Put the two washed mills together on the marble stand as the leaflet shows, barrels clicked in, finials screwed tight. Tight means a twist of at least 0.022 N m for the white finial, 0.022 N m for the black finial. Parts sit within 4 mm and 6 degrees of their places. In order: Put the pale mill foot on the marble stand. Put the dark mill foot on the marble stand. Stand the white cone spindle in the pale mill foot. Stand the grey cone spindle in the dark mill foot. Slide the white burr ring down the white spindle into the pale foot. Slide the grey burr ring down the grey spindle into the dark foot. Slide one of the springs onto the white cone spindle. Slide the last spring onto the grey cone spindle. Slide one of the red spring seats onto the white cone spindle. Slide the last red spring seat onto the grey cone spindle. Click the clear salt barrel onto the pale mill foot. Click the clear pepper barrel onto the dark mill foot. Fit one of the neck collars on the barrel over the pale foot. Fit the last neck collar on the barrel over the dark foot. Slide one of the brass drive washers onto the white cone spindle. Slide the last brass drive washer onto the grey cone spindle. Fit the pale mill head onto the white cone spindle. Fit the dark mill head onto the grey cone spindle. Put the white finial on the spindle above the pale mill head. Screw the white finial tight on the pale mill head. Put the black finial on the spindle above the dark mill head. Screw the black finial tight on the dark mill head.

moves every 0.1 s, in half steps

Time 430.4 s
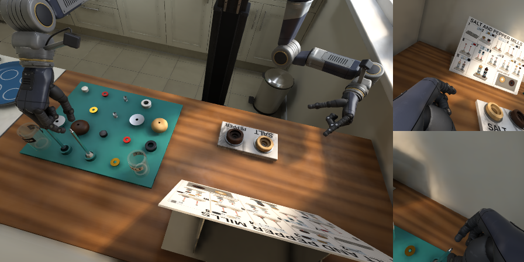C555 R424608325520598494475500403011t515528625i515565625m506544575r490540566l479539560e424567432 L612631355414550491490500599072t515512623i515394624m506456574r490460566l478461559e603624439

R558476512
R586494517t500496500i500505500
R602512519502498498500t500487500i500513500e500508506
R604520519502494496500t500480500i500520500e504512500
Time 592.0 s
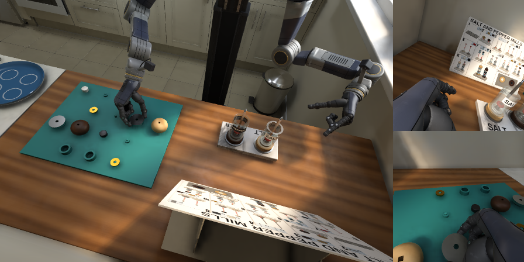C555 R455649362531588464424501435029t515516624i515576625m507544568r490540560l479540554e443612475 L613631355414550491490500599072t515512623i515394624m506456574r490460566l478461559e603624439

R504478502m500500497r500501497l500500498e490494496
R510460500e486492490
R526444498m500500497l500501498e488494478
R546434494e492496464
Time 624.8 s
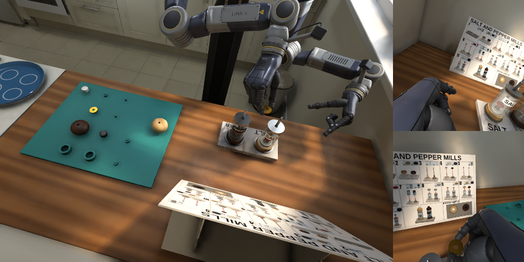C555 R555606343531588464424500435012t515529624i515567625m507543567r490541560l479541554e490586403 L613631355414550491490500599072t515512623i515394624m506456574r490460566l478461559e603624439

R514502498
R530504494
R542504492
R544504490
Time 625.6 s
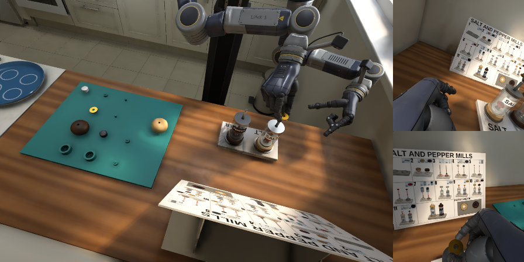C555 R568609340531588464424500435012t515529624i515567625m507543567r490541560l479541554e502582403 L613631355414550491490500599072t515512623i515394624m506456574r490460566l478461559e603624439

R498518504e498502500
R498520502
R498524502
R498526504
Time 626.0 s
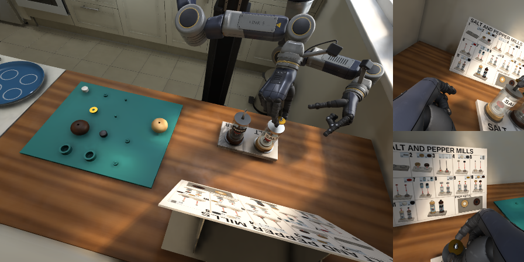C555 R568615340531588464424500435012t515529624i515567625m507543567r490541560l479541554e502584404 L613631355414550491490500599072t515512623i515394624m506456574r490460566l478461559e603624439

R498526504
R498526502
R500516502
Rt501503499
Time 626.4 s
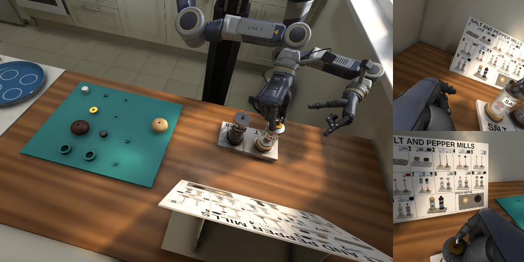C555 R568619340531588464424500435011t515529624i515567625m507543567r490541560l479541554e501586405 L613631355414550491490500599072t515512623i515394624m506456574r490460566l478461559e603624439

R498500504t500501500i500499500
Rt500499500i500501500
Rt500498500i500502500
Rt500496500i500504500
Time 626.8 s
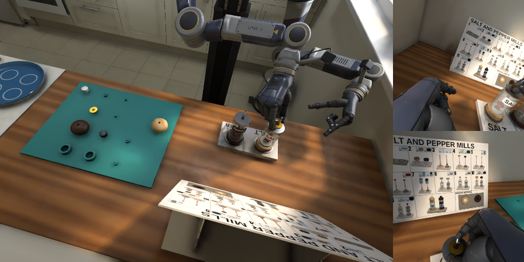C555 R568619340531588464424500435014t516527624i515568625m507544567r490541560l479541554e501586405 L613631355414550491490500599072t515512623i515394624m506456574r490460566l478461559e603624439

Rt500495500i500505500
Rt500493500i500506500m500500503r500500502l500500502
Rt499493500i500505500m500500505r500498503l500498503
Rt500497500i500504500m499500505r500498503
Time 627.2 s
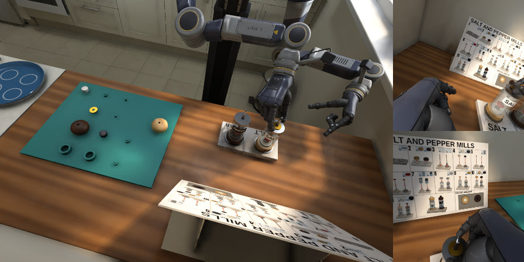C555 R568619340531588464424500435023t515520624i515574625m507543570r490541562l478540556e501586405 L613631355414550491490500599072t515512623i515394624m506456574r490460566l478461559e603624439

Ri500500501r500499503l501499503
Rt500501500i500498500m500500502
hold
Rm500500501r500501501
Rl500500501
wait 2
R496498502
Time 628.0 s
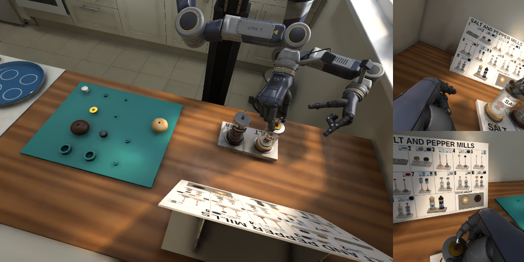C555 R568619340531588464424500435023t515520624i515573625m506543574r490540566l479539560e501586405 L613631355414550491490500599072t515512623i515394624m506456574r490460566l478461559e603624439

hold
R498498504
hold
hold
R498478502
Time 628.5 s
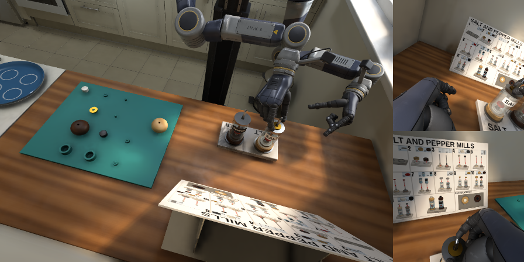C555 R568619340531588464424500435023t515520624i515573625m506543574r490540566l479539560e501586405 L613631355414550491490500599072t515512623i515394624m506456574r490460566l478461559e603624439

R496454502
R488432504e494472484
R476420508e484470482
R448432514e460486486
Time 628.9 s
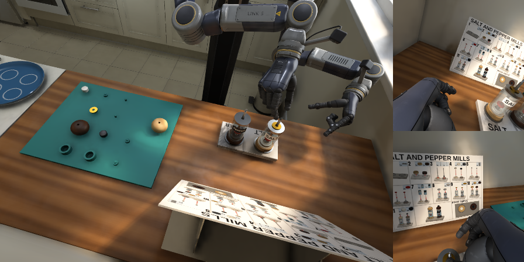C555 R564604341531588464424500435023t515520624i515573625m506543574r490540566l479539560e499582402 L613631355414550491490500599072t515512623i515394624m506456574r490460566l478461559e603624439

R422456519e436508496
R406488523e420526507
R400512523e414536519
R400522523e414540529
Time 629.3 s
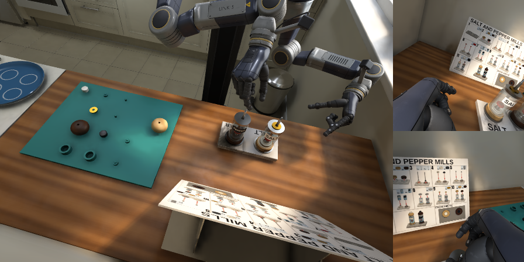C555 R544603345531588464424500435023t515520624i515573625m506543574r490540566l479539560e483586404 L613631355414550491490500599072t515512623i515394624m506456574r490460566l478461559e603624439

R402524523e416540535
R402526525e420540543
R402526523e422538551
R400524523e426534559
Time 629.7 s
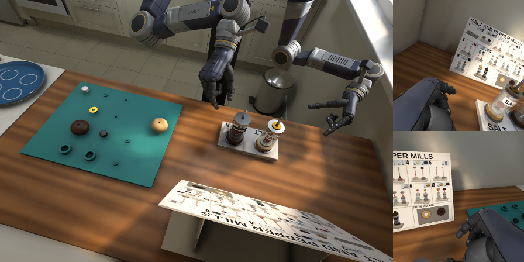C555 R522608350531588464424500435023t515520624i515573625m506543574r490540566l479539560e464595413 L613631355414550491490500599072t515512623i515394624m506456574r490460566l478461559e603624439

R400524523e430532567
R400524525e433530574
R402524523e439528580
R402524523e447526586
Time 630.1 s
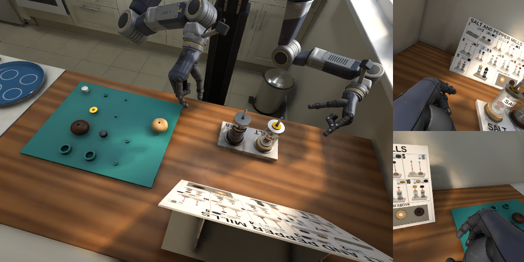C555 R501614354531588464424500435023t515520624i515573625m506543574r490540566l479539560e449602430 L613631355414550491490500599072t515512623i515394624m506456574r490460566l478461559e603624439

R400524523e455524590
R400526523e463520592
R400524523e471516592
R400524523e477510590
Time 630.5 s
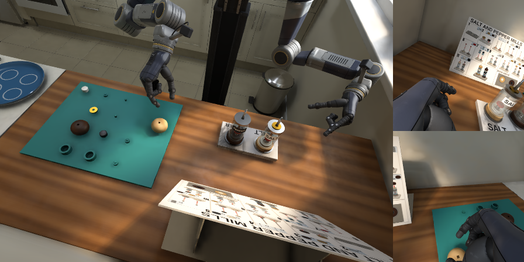C555 R479619359531588464424500435023t515520624i515573625m506543574r490540566l479539560e441607450 L613631355414550491490500599072t515512623i515394624m506456574r490460566l478461559e603624439

R400524523e483506586
R400526525e487502580
R400526525e489498574
R400524523e490492566
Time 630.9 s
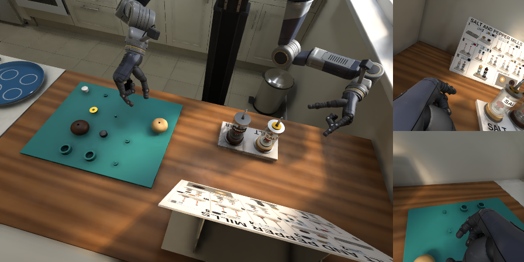C555 R457625364531588464424500435023t515520624i515573625m506543574r490540566l479539560e438608468 L613631355414550491490500599072t515512623i515394624m506456574r490460566l478461559e603624439

R400524523e490488558
R402524523e490486550
R402524523e490484544
R402524523e488480536
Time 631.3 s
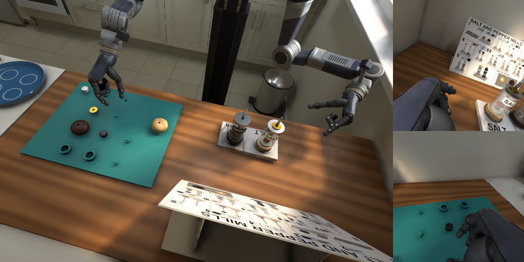C555 R436631368531588464424500435023t515520624i515573625m506543574r490540566l479539560e436605480 L613631355414550491490500599072t515512623i515394624m506456574r490460566l478461559e603624439

R402526523e486478530
R408530521
R418534519
R442540516
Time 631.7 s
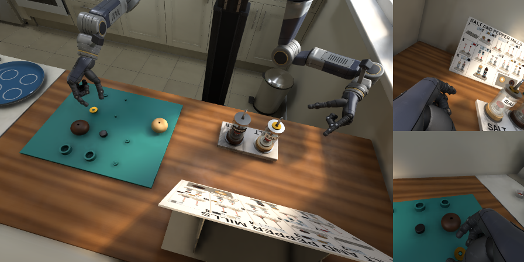C555 R416638372531588464424500435023t515520624i515573625m506543574r490540566l479539560e433601485 L612631355414550491490500599072t515512623i515394624m506456574r490460566l478461559e603624439

R466538510
R486524506
hold
R502500502
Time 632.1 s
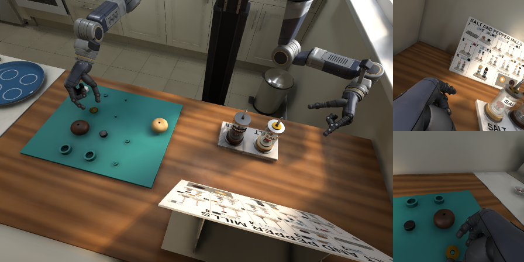C555 R413642373531588464424500435023t515520624i515573625m506543574r490540566l479539560e434601486 L612631355414550491490500599072t515512623i515394624m506456574r490460566l478461559e603624439

hold
hold
hold
R504498500
hold
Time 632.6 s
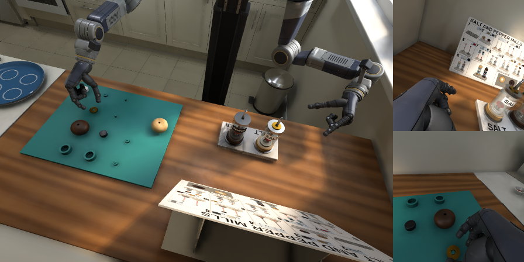C555 R414642373531588464424500435023t515520624i515573625m506543574r490540566l479539560e434602486 L612631355414550491490500599072t515512623i515394624m506456574r490460566l478461559e603624439

hold
hold
R500516500
R500532498e502504494
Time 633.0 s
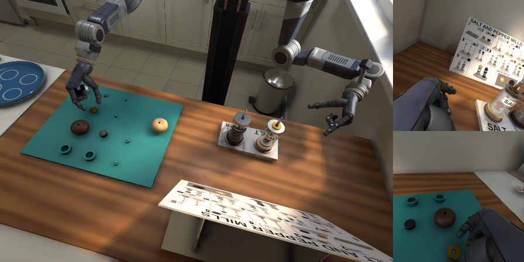C555 R414645372531588464424500435023t515520624i515573625m506543574r490540566l479539560e434602486 L612631355414550491490500599072t515512623i515394624m506456574r490460566l478461559e603624439

R502534498
R500528500
R500516502
hold
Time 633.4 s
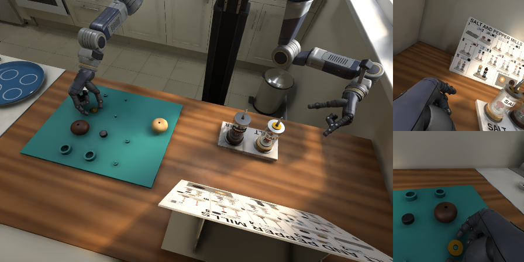C555 R414650372531588464424500435023t516520624i515573625m506543574r490540566l479539560e435603485 L612631355414550491490500599072t515512623i515394624m506456574r490460566l478461559e603624439

R502500502
Rt499503500i500497500
Rt499507500i500492500
Rt500504500i500496500m500500499l500500499
Rt500509498i501492498m500500497r500500497l500500497
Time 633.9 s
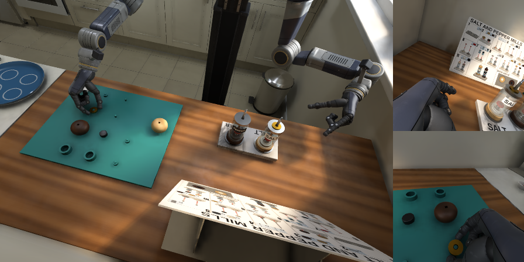C555 R414650372531588464424500435016t516525624i515568625m506543574r490540566l479539560e435603485 L613631355414550491490500599072t515512623i515394624m506456574r490460566l478461559e603624439

Rt500508498i501492498m500500497l501500497
Rt500507499m500500497r500500497l501501497
Rt500503500i500498500m500500497r500500497l501501497
Rt499501500i499500500m500500497r500500497
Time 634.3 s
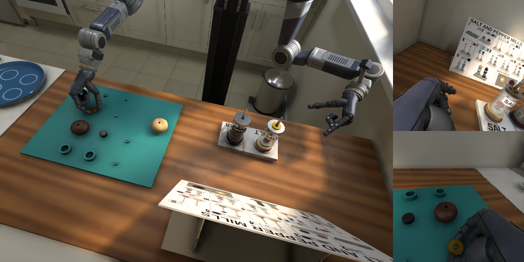C555 R414650372531588464424500435012t516528624i516566625m506543570r490540562l479540556e435603485 L612631355414550491490500599072t515512623i515394624m506456574r490460566l478461559e603624439

Ri500499500m500500497r500501498l500501499
Rt499502500i500497500m500501499
hold
hold
Rt499503499i500496499
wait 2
